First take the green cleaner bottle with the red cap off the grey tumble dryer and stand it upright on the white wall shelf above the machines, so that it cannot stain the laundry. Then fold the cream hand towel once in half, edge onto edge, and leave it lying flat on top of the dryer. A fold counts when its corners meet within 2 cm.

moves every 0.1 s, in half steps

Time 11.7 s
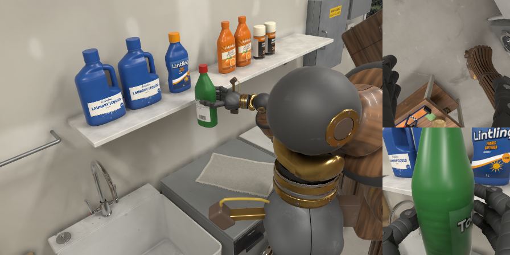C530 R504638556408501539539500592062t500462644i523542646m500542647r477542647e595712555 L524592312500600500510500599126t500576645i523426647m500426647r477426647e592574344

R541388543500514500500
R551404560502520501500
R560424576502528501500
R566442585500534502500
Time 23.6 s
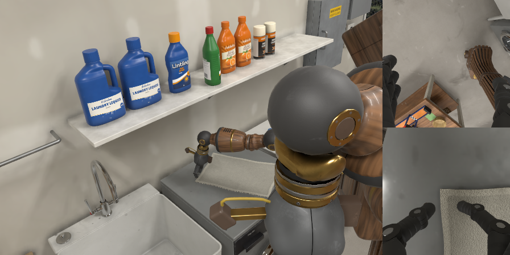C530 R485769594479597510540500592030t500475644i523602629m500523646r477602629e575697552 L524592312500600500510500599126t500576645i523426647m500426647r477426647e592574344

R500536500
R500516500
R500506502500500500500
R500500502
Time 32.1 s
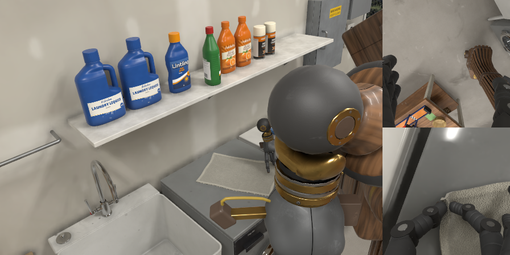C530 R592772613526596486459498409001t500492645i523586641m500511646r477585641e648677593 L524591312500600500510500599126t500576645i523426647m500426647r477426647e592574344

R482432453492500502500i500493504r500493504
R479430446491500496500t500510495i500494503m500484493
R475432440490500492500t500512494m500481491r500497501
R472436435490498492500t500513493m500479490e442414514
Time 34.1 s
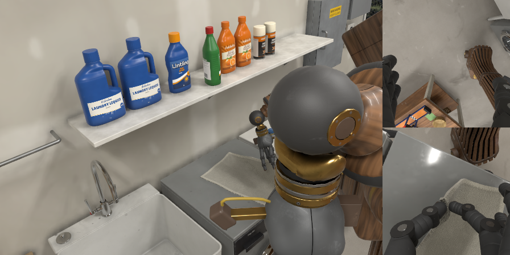C530 R580746583530592476460490409002t500492645i523577645m500511647r477578645e636647601 L524591312500600500510500599126t500576645i523426647m500426647r477426647e592574344

hold
hold
hold
R499494488500502500500e496492501
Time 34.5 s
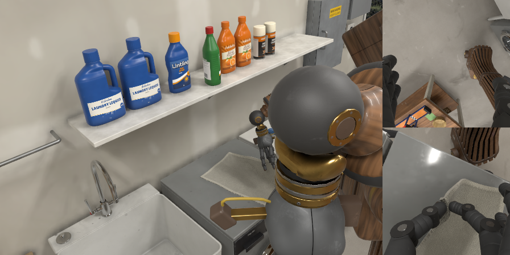C530 R580746583530592476460490409002t500492645i523577645m500511647r477578645e636647601 L524592312500600500510500599126t500576645i523426647m500426647r477426647e592574344

R496490474500506500500e496490501
R494488460502510500500e496494501
R494488448504512499500e506508499
R494488442504512501500
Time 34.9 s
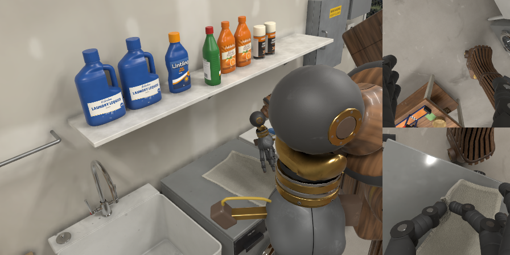C530 R579744575529593476454491412002t500492645i523577645m500511647r477578645e635646601 L524591312500600500510500599126t500576645i523426647m500426647r477426647e592574344

R495492444505512505500
R495496456505510505500e508510498
R499498469503506503500e510520500
R498500484500504502500e506514499
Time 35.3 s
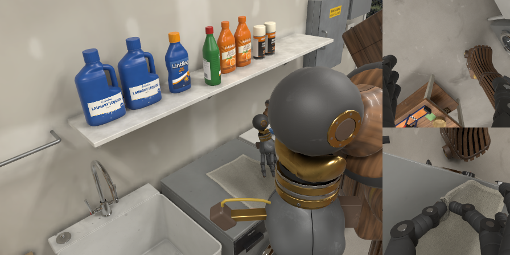C530 R578743565524594478448493415002t500492645i523577645m500511647r477578645e637649601 L524592311500600500510500599126t500576645i523426647m500426647r477426647e592574344

hold
hold
hold
hold
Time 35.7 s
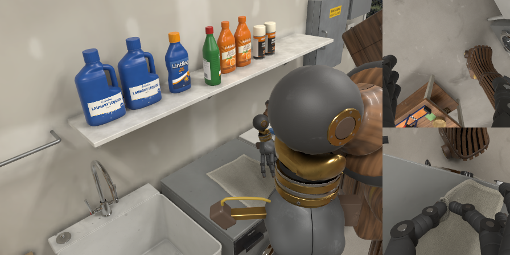C530 R578743564524594477447493415001t500492645i523577645m500511647r477578645e637649601 L524591312500600500510500599126t500576645i523426647m500426647r477426647e592574344

hold
hold
hold
hold
R496502499502506501500
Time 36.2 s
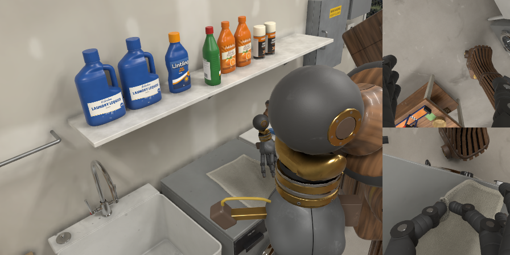C530 R578743564524594477447493415001t500492645i523577645m500511647r477578645e637649601 L524591312500600500510500599126t500576645i523426647m500426647r477426647e592574344

R489506498503512505500
R482514494504520507500e519536495
R480520493504526509500e529560491
R477524491505530511500e526562490
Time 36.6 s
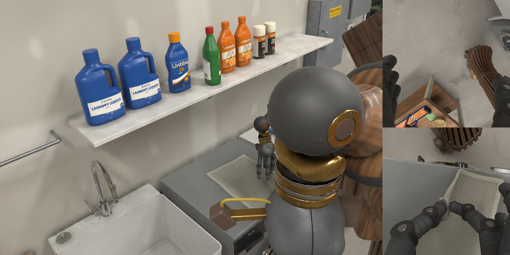C530 R574746563515596477434492425001t500492645i523577645m500511647r477578645e641656600 L524591312500600500510500599126t500576645i523426647m500426647r477426647e592574344

R475524492507532511500e524556488
R475526490507534511500e523558484
R477528489507534511500
R477528489505532511500
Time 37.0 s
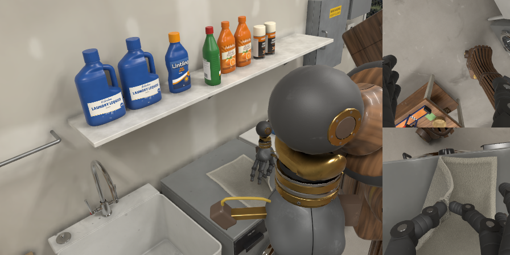C530 R568753561502598479418489443001t500492645i523577645m500511647r477578645e646669596 L524591312500600500510500599126t500576645i523426647m500426647r477426647e592574344

R477528489505532511500
R479530489507532513500
R481530488507532513500
R481530488505532511500
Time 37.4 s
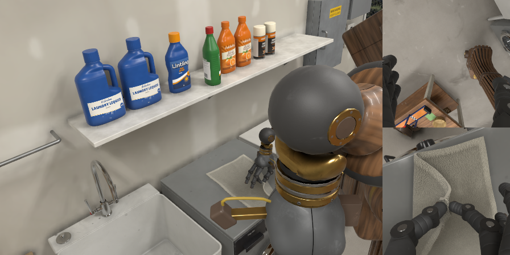C530 R563759559489598485408484464001t500492645i523577645m500511647r477578645e651682590 L524591312500600500510500599126t500576645i523426647m500426647r477426647e592574344

R481530490505534511500
R483532490505534511500
R485534489505532511500
R486534491505530511500
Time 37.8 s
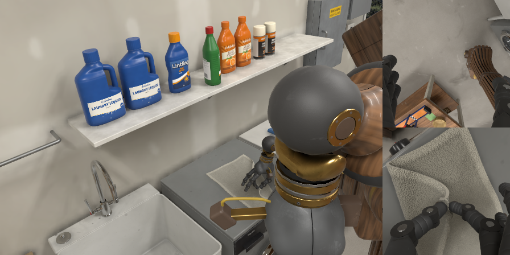C530 R559766557478597492404477487001t500492645i523577645m500511647r477578645e655696580 L524591312500600500510500599126t500576645i523426647m500426647r477426647e592574344

R488532493505530511500
R490528494504526509500
R495524495504520507500
R495516495503514505500
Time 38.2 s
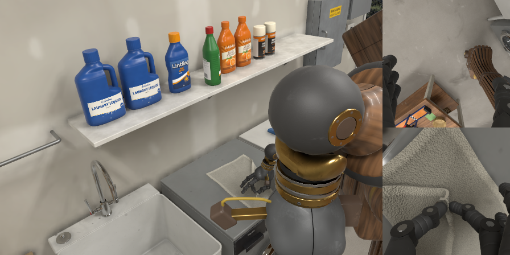C530 R557772556471596499404471504001t500492645i523577645m500511647r477578645e658706570 L524591312500600500510500599126t500576645i523426647m500426647r477426647e592574344

R497512497503510503500
R498506499500506502500
hold
hold
hold
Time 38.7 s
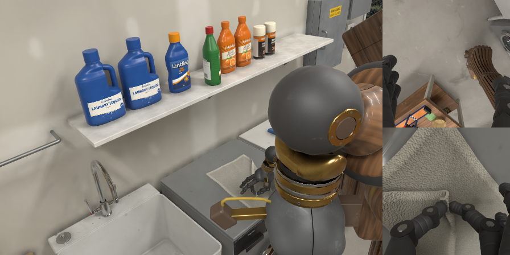C530 R557773555470595501405470507001t500492645i523577645m500511647r477578645e659709567 L524592312500600500510500599126t500576645i523426647m500426647r477426647e592574344

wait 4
R500498500t500505498i500503499m500490496r500502499
Rt500496499i500512494m500499498r500512494
R500496500t500487500i500517490m500509499r500519489
R500492500t500484500i500518489m500512500r500518488
R500488500t500485501i500516489m500513501r500515489
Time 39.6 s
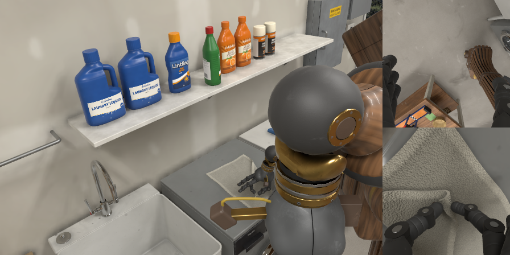C530 R557772555470595501405470507015t500484645i523592637m500516646r477594636e659708568 L524591312500600500510500599126t500576645i523426647m500426647r477426647e592574344

R501482504t500491500m500507501
R499466521501492496500t500496500
R498452544502484491500i500502498
R496458577503478489500
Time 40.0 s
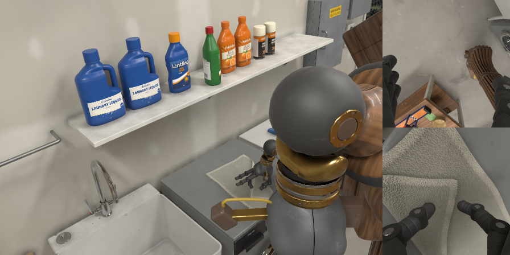C530 R556765560472596500404472501030t500475645i523602630m500523647r477603629e656699578 L524592311500600500510500599126t500576645i523426647m500426647r477426647e592574344

R494472604503476489500
R493478617503476489500i500502498
R495482623503474487500
R493488625503474487500
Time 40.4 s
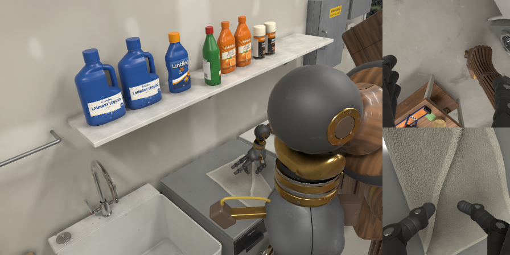C530 R555761584482598498403482482030t500475645i523601631m500523647r477603629e648678593 L524591312500600500510500599126t500576645i523426647m500426647r477426647e592574344

R494492627503474489500
R496500627504474491500
R496510627504472491500
R494518621504474491500
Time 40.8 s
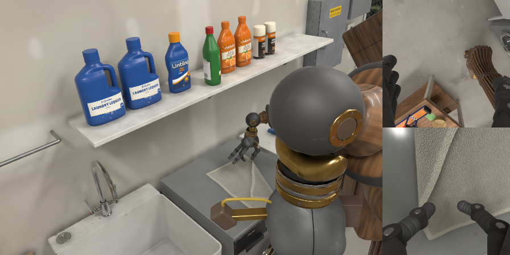C530 R554760612490599497408489463030t500475645i523601631m500523647r477603629e640683591 L524591312500600500510500599126t500576645i523426647m500426647r477426647e592574344

R494524613506476490500
R495528600506476490500
R496532585506478490500
R496532567504484493500
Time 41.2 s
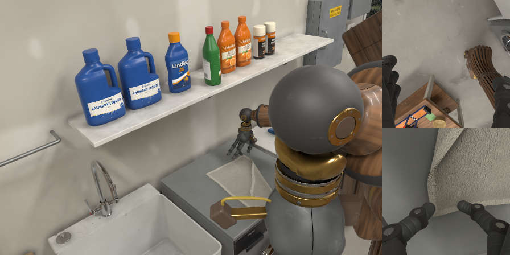C530 R553766634497600498415496447030t500475645i523601631m500523647r477603629e623692585 L524591312500600500510500599126t500576645i523426647m500426647r477426647e592574344

R497532548505488495500
R499528531505490497500
R498522517505492497500
R500512508
